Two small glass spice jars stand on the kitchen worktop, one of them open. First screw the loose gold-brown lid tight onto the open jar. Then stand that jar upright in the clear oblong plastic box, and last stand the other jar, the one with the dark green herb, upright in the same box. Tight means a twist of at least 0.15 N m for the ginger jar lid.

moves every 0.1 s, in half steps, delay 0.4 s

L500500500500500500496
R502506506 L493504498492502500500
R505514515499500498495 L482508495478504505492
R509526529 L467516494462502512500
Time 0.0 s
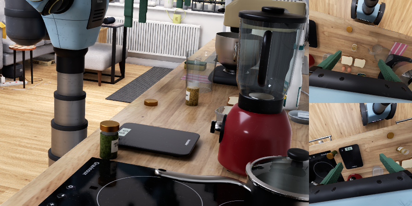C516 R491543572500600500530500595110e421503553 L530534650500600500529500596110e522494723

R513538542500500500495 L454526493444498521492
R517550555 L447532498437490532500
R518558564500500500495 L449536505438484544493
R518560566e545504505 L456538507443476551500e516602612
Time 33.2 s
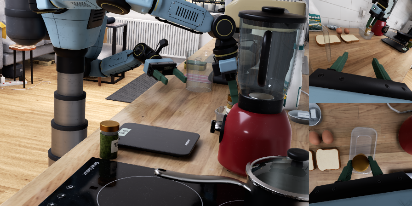C516 R566595573529596496485500401046e478523575 L529599651553526419416500445072e441611734

hold
R500500500500500500521
hold
hold
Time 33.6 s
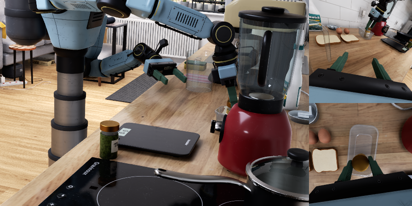C516 R566599573529595496485500401046e478525575 L529599651553526419416500445072e441611734

hold
R497492499500504500500
R495474497499508498500
R481460485499514496505
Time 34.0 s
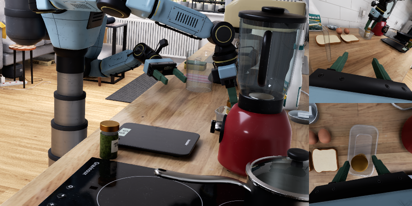C516 R566599573529595496485500401067e478525575 L529599651553526419416500445072e441611734

R455456464498522494500
R429464445498526494500
R410480433498524494500e408482432
R403492429498520494500
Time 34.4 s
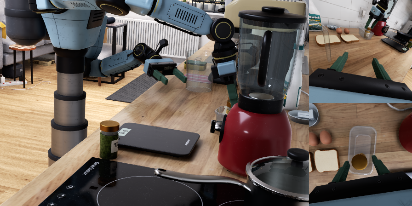C516 R565595573530595495481500402067e477523574 L529599651553526419416500445072e441611734

R402500428498520494500e395514438
R402500426498520494500e394520447
R399502424497520497500
R400502428497520497500e393530466
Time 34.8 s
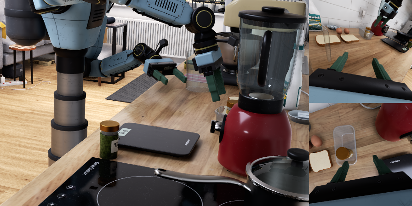C516 R552589563533594488466500406072e463516563 L529599651553525419416500446072e441611734

R400502428497520497500
R399502424497520497500
R402500426498518494500
R400500428497518497500
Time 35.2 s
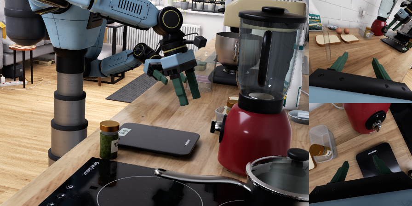C516 R531589547535592481453500412072e440519552 L529599651553525419416500446072e441611734

R400500426497520497500
R405500429497520497500
R411502435497518497500
R429500447497514497500
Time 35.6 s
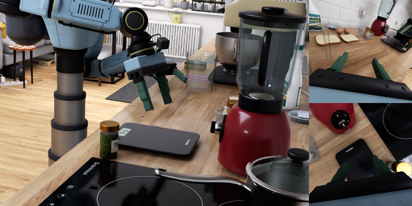C516 R506589530535590474439500421072e416526548 L529599651553525419416500446072e441611734

R449500463497510499500
R471500480
R489500491498502501500
hold
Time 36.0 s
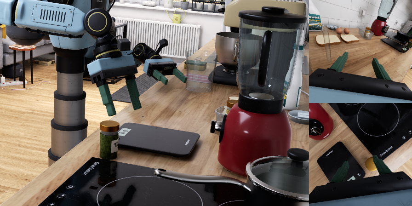C516 R486589516533588467429501430072e398533550 L529599651553526419416500446072e441611734

hold
hold
hold
hold
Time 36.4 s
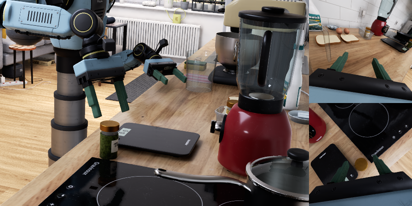C516 R481588512532588465427500432072e392536552 L529599651553525419416500446072e441611734

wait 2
R499512504
R496524508
R495532506e497510503
R497534503
R499532503
R498526501
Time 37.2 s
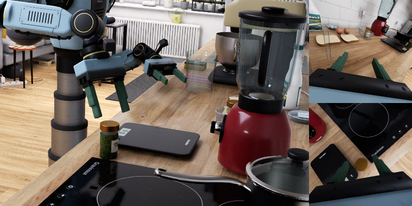C516 R481589512532588465427500432072e392536552 L529599651553526419416500445072e441611734

R500514500
hold
hold
R500500500500500500460
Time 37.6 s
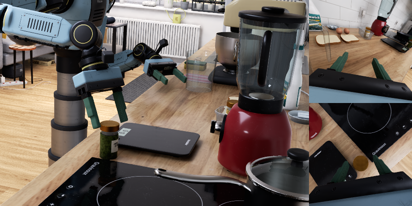C516 R480596513532588465427500432072e392537552 L529599651553526419416500445072e441611734

R500500500500500500460
R500500500500500500460
R500500500500500500460
R500500500500500500490
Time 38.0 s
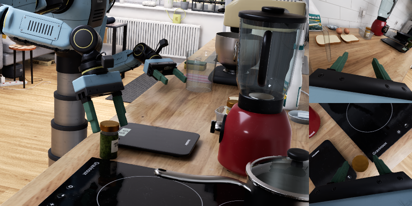C516 R480598513532588465427500432072e392537552 L529599651553525419416500445072e441611734

R500500500500500500490
R500500500500500500490
hold
hold
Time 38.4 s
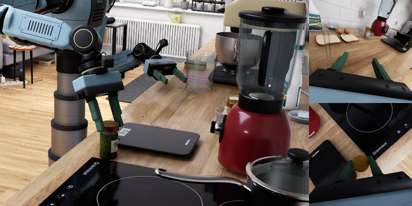C516 R480598513532588465427500432046e392537552 L529599651553525419416500445072e441611734

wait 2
R500482500
R500460500500498500500
R503430503
R506408506500496500500
R528402516500494500500
R553410528500492500500
R580438542500492500500
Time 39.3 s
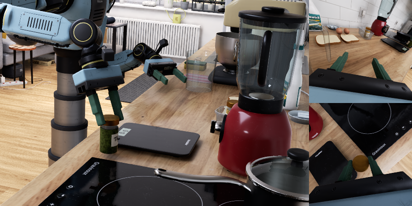C516 R480593513532588465427500431046e391537552 L529599651553526419416500445072e441611734

R598466552500492500500
R606488557500494500500
R608496559500494500500e594454494
R608500559500492500500e599454501
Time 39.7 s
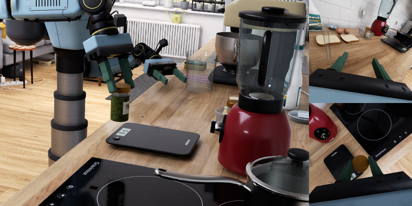C516 R488573517534588466430500428046e395534551 L529599651553525419416500445072e441611734

R609496556499492498500
R608498559499494498500
R608498559499494498500
R608498559500492500500
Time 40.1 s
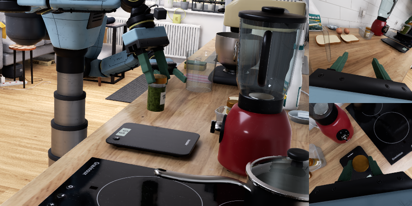C516 R508571528535588468433500425046e414525548 L529599651553526419416500445072e441611734

R608498559500492500500
R608498559499492498500e603486548
R606498559499494498500
R606498559500494500500
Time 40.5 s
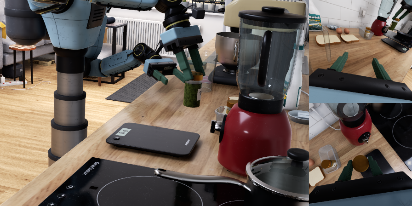C516 R534571541537588470438500422046e437518551 L529599651553526419416500445072e441611734

R606498557500492500500
R600500553499492498500
R588504546499494498500
R558514530
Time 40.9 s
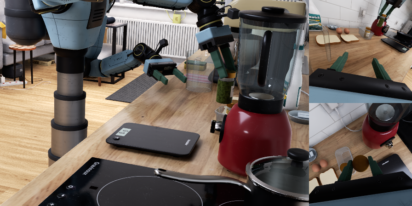C516 R558571554539588472442500419046e460515561 L529599651553526419416500445072e441611734

R529520514
R508514500
R501504497
hold
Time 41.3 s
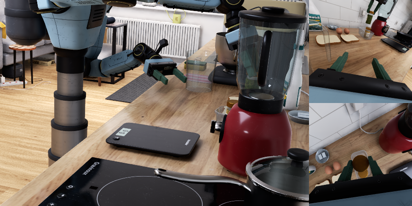C516 R576572564540588475446500416046e480519578 L529599651553526419416500445072e441611734

hold
hold
hold
hold
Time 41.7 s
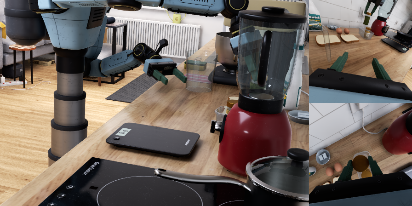C516 R580575566540588474446500416046e483522582 L529599651553526419416500445072e441611734

R497500499
hold
hold
hold
hold
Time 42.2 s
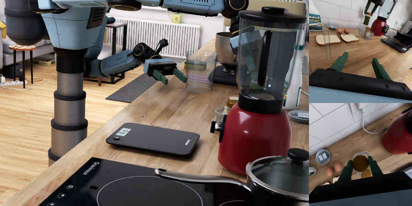C516 R580575566540588474446500416046e483522582 L529599651553526419416500445072e441611734

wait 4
R501498502
hold
hold
R500500500
hold
R500504500
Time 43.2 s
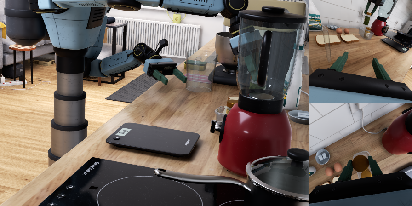C516 R580575566540588474446500416046e483521582 L529599651553526419416500445072e441611734

R502518499
R504538499
R504564499
R502578499
R500574500
R499558498
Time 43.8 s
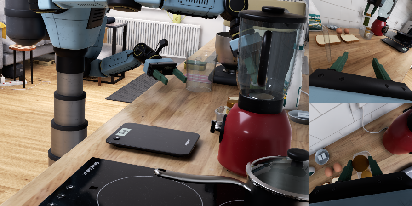C516 R580578566540588474446500416046e484522582 L529599651553525419416500445072e441611734

R500542500
R501530502
R500514500
hold
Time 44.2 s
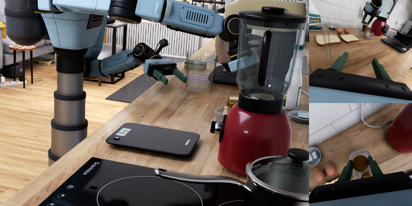C516 R580593565540588474446500416046e485530583 L529599651553526419416500445072e441611734

hold
R500504500500500500522
hold
hold
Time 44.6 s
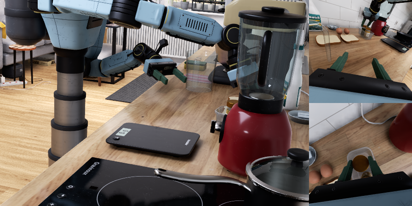C516 R580598565540588474446500416046e486534584 L529599652553525419416500445072e441611734

hold
R500496500
R500484500
R500466500
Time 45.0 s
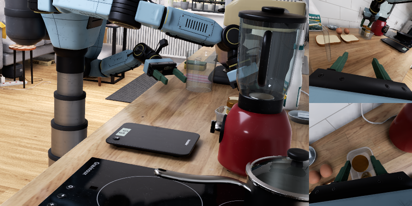C516 R580598565540588474446500416066e485534584 L529599651553526419416500445072e441611734

R498444501
R496426501
R485416505
R470418511
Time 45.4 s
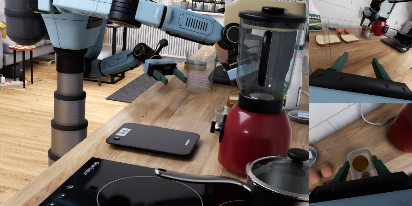C516 R580597565540588474446500416068e485533584 L529599651553526419416500445072e441611734

R453434517e455442457
R441454520
R447474518
R464486513
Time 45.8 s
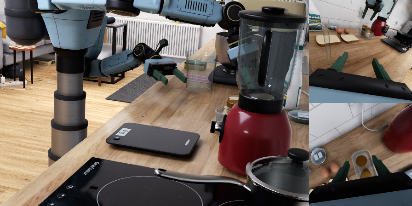C516 R578580566541588474446500416068e483525581 L529599651553525419416500445072e441611734

R483496505
R494498502
hold
hold
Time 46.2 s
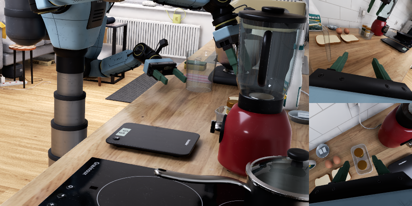C516 R569571570541587474446500416068e473515572 L529599651553525419416500446072e441611734

hold
hold
hold
hold
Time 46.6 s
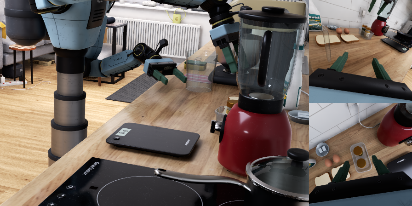C516 R566570571541588474446500416068e471514570 L529599651553525419416500445072e441611734

hold
hold
hold
hold
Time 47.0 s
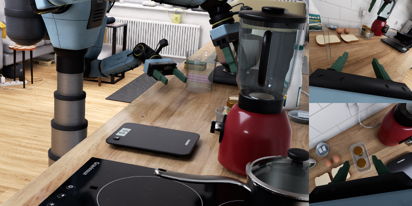C516 R566570571541588474446500416068e471514570 L529599651553526419416500445072e441611734

hold
hold
hold
hold
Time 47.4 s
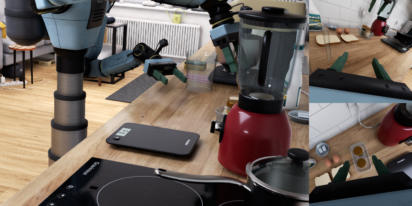C516 R566570571541588474446500416068e471514570 L529599651553526419416500445072e441611734

done
